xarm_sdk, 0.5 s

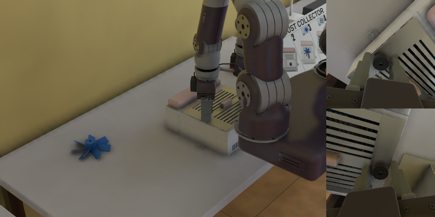R 311 -98 101, 1 1 -100, 43 -90 -1, 36. L 309 91 101, 1 0 -100, 57 -82 0, 36. Base. Camera -544 1143 924, 60 -62 -51, -73 -68 -4
right.set_servo_cartesian([310.5, -98.2, 101.0, -179.7, -0.5, 25.4])
right.set_gripper_position(329)
left.set_servo_cartesian([308.8, 90.7, 101.4, 179.8, -0.4, 34.6])
left.set_gripper_position(326)
base.move(0.0, 0.0, 0.0)

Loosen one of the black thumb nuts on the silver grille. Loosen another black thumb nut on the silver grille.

right.set_servo_cartesian([310.1, -98.5, 100.7, -179.7, -0.1, -37.8])
left.set_servo_cartesian([308.7, 90.2, 101.1, 179.9, -0.2, -28.7])
base.move(0.1, 0.1, 0.0)
